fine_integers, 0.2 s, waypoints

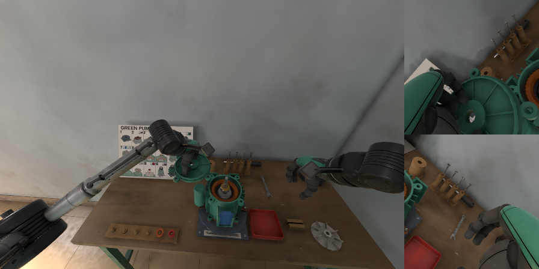R 400 -238 318, 1 -1 -100, 99 13 0, 39, tips 15 20 124, 24 74 126, 6 73 125, -10 40 66, -21 39 59. L 466 88 300, 1 0 -100, -97 24 -1, 25, tips 17 -20 108, 16 -74 108, 6 -45 62, -10 -43 56, -22 -42 51. Base. Camera 99 10 692, 82 9 -57, 11 -99 0
40017,-23781,31804,20646,23534,-72,3904,1545,1957,12441,2350,7384,12565,621,7339,12499,-955,4007,6608,-2101,3912,5935,46611,8798,29976,-19393,24656,-109,2515,1706,-1955,10810,1629,-7404,10795,622,-4536,6245,-1046,-4265,5578,-2197,-4181,5090,0,0,0

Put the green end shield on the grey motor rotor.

39991,-23780,31849,20715,23466,-60,3953,1533,1990,12376,2446,7458,12566,618,7342,12495,-959,4001,6542,-2080,3906,5939,46004,255,35547,-18548,25344,-186,1025,1844,-4488,9766,2070,-5001,9622,623,-4452,6292,-975,-4218,5625,-2125,-4092,5151,12,-41,6
